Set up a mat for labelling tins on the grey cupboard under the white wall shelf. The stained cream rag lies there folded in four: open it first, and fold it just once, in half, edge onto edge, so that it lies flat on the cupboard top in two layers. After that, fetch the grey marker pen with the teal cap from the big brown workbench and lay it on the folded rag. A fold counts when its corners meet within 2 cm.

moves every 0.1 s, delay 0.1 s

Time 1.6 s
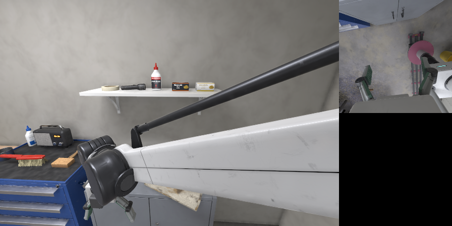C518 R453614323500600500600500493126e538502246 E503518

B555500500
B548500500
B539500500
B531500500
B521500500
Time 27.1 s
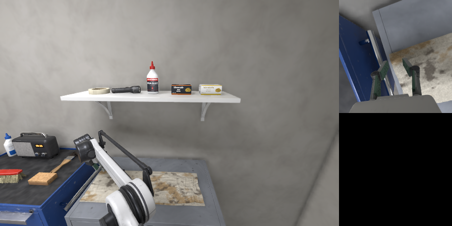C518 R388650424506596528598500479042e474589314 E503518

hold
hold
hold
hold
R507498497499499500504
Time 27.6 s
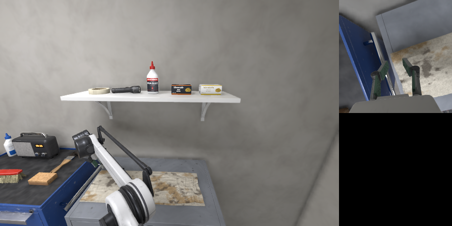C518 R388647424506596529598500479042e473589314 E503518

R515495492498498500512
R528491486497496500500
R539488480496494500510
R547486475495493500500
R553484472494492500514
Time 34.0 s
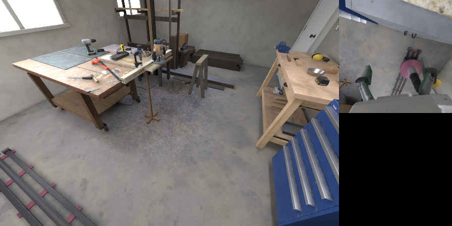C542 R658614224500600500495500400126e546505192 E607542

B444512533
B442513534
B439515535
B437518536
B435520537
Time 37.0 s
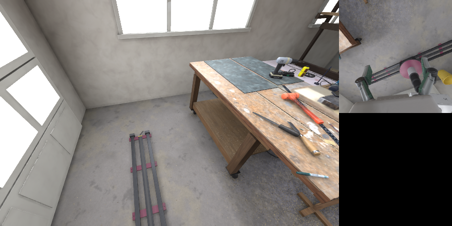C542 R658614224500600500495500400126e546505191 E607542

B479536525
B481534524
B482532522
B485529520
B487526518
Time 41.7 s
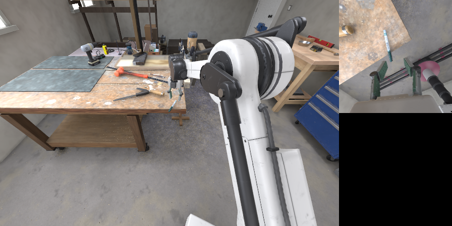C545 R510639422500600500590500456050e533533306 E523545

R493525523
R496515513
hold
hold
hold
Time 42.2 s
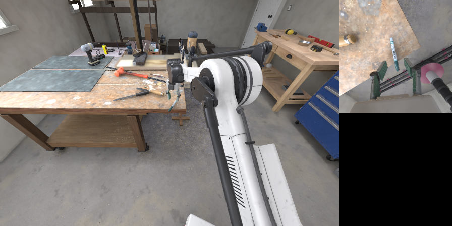C545 R509645429500600500590500456050e531541312 E523545

hold
R500507501500500500496
R499513502500499500491
R499521503
R499525502500499500497
R499525501
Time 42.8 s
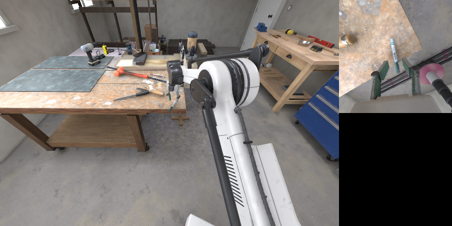C545 R509650429500600500590500456039e531544313 E523545

R500524501500499500497
R500521501
R500518500
R500512500
R500506500
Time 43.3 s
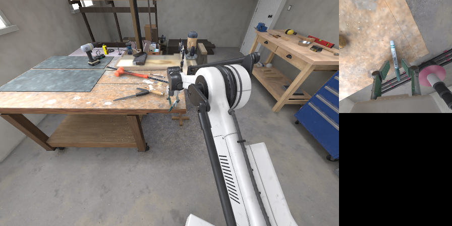C545 R509659429500600500590500457036e531548316 E523545

hold
R500501500500500500464
hold
hold
hold
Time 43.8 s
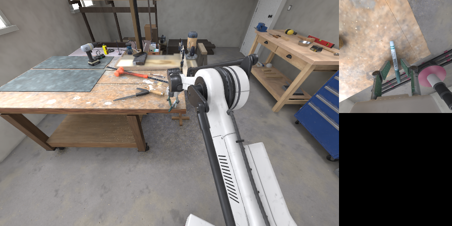C545 R508660430500600500590500457021e531548316 E523545

hold
hold
hold
hold
R500492500
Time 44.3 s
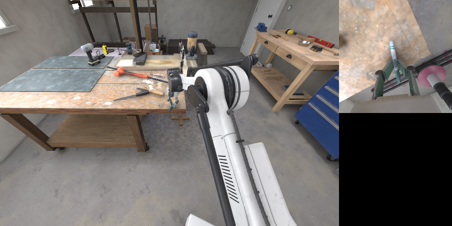C545 R508660429500600500590500457011e531548316 E523545

R500484500
R500472499
R500464499
R500457496500501500500
R500452493500502500500
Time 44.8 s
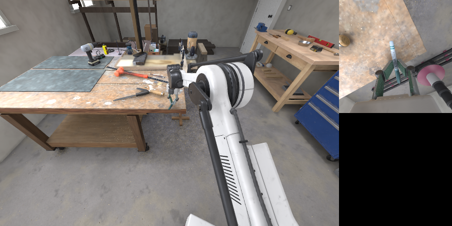C545 R508651429500600500590500457011e531543313 E523545

R500450490500503500500
R500450489500503500500
R500458490
R500468492500502500500
R500482495
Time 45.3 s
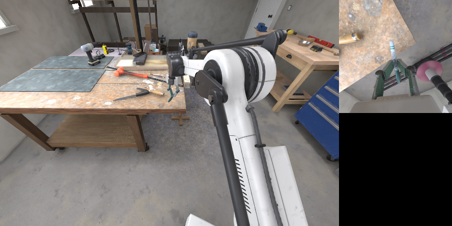C545 R508631426500600500589500454011e532532306 E523545

hold
hold
R500499500
hold
hold
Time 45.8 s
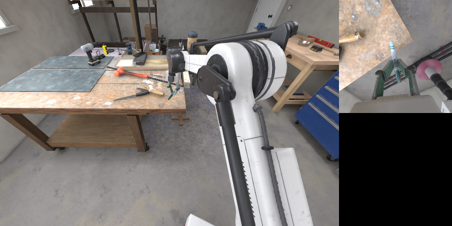C545 R508628425500600500588500453011e532531305 E523545

hold
B501498498
B503494495
B504490491
B505487488
B507484486
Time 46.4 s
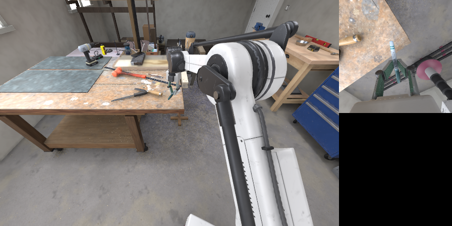C545 R509628425500600500588500453011e534531305 E523545

B509480483
B511477480
B512474477
B514471475
B517468473
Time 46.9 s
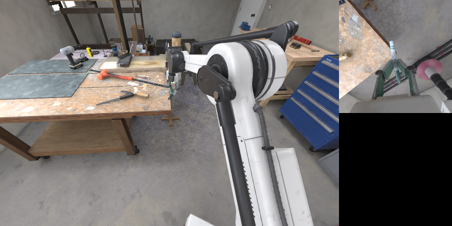C545 R509628425500600500588500453011e535531305 E523545

R500501501 B519465470
B521463468
B523460465
B526458463
B530456461
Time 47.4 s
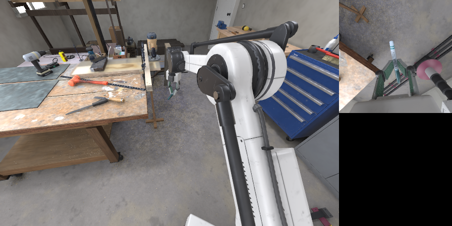C545 R508628425500600500588500453011e537531306 E523545

B533453460
B536452458
B540451456
B543450455
B546449454
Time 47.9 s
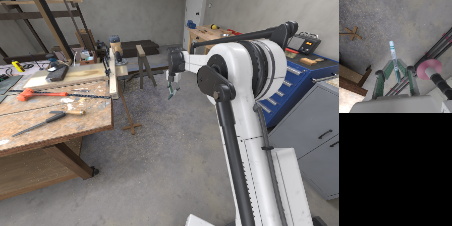C545 R508628425500600500588500453011e538531306 E523545

B549450452
B552450451
B555451451
B558452451
B561454450
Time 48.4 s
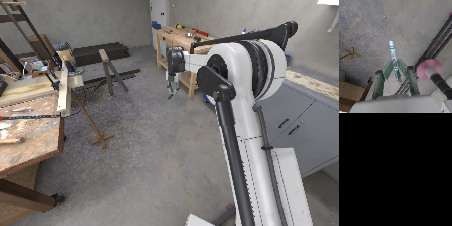C545 R508628425500600500588500453011e538531307 E523545

B563456449
B564458449
B566460449
B567463450
B568466450
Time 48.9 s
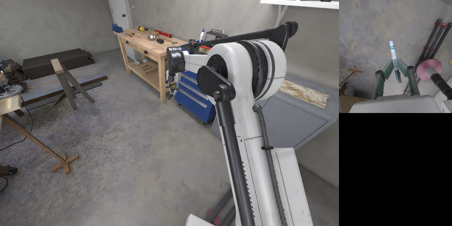C545 R508628425500600500588500453011e537531308 E523545

B567470451
B567473451
B566476452
B565478453
B564481455
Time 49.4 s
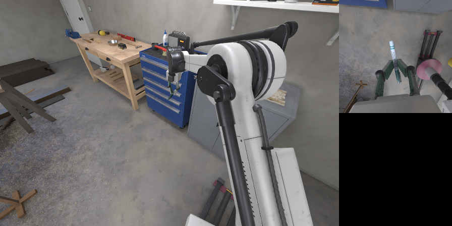C545 R508628425500600500588500453011e536531308 E523545

B562485456
B559488457
B556490459
B554492461
B551494463
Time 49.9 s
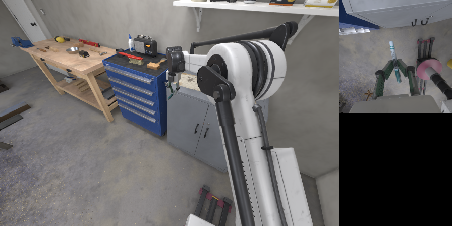C545 R508628425500600500588500453011e535531307 E523545

B547496465
B544497467
B540498470
B537500472
B533501474
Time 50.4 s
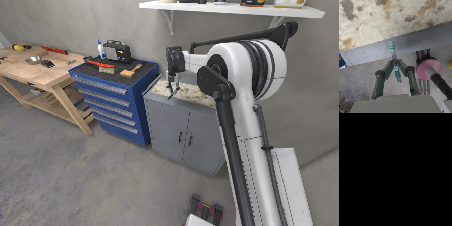C545 R508628425500600500588500453011e534531306 E523545

B529501477
B525501480
B522501482
B519502485
B515502488
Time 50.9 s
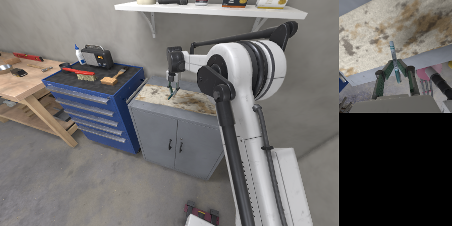C545 R508628425500600500588500453011e533531306 E523545

B511501491
B507500494
B504500497
hold
hold
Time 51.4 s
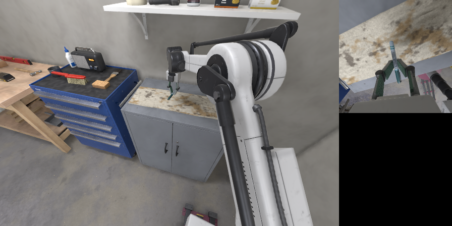C545 R508628425500600500588500453011e532531305 E523545

hold
hold
hold
R502507503500497500500
R505515506500494500500
R508527511500490500500
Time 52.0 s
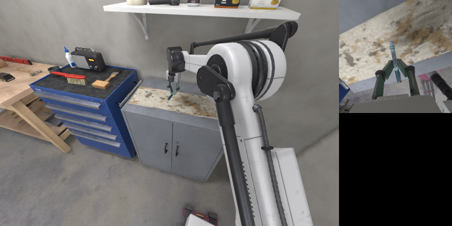C545 R509629425500600500589500455011e532532306 E523545

R511534514500487500500
R511535514500487500500
R509533512500489500500
R506527508500492500500
R503523505500495500500
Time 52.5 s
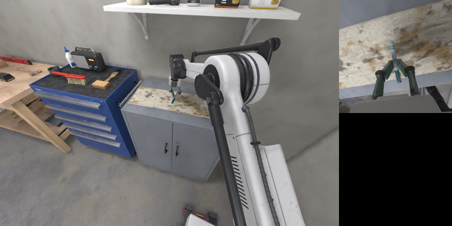C545 R513642430500600500595500470011e533541312 E523545

R501519502
R500516501
R500511500
hold
hold
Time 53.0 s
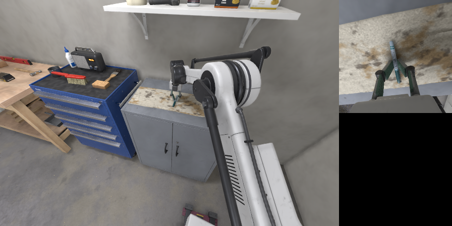C545 R513649431500600500596500473011e533544314 E523545

hold
hold
R500500500500500500529
hold
hold
hold
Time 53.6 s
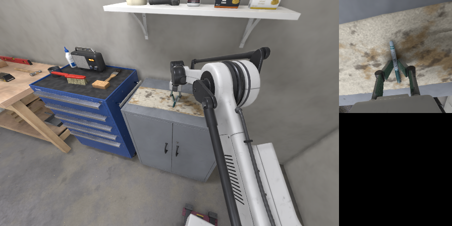C545 R513649431500600500596500473027e533544314 E523545

hold
hold
R500496500
R500489500
R500479500
R500469499
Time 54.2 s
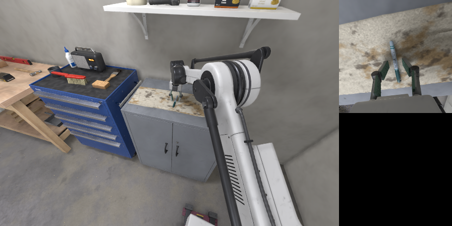C545 R513647431500600500596500473040e533543313 E523545

R500463496
R499460491
R498461483500500500519
R497462475
R497464466500500500535
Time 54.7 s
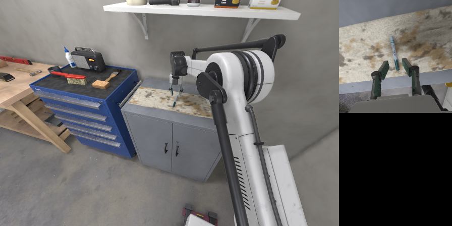C545 R513632427500600500596500473047e534533306 E523545

R496466458
R496468454500500500527
R496470453
R497475459499500500516
R497480467
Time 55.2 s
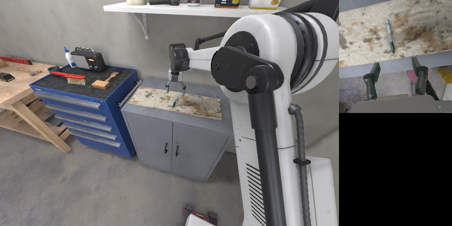C545 R511619410500600501596500473095e535516290 E523545

R497487478
hold
hold
hold
hold
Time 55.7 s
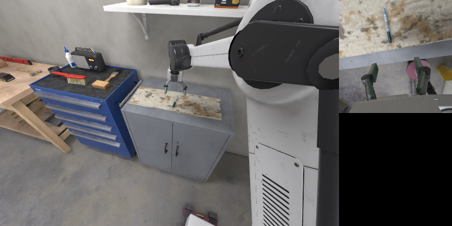C545 R510614403500600500596500473100e535513286 E523545

hold
hold
hold
hold
hold
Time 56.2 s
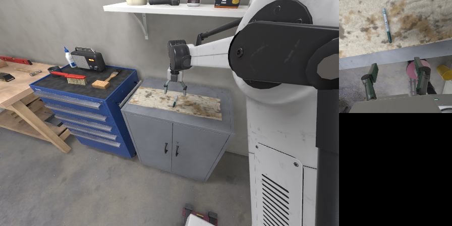C545 R510614403500600500596500473100e535513286 E523545

hold
hold
hold
hold
hold
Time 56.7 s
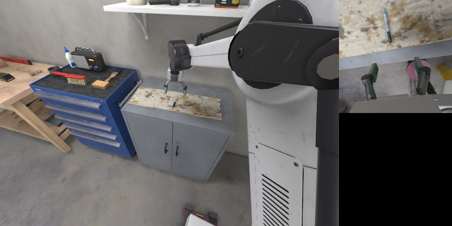C545 R510614403500600500596500473100e535513286 E523545

done
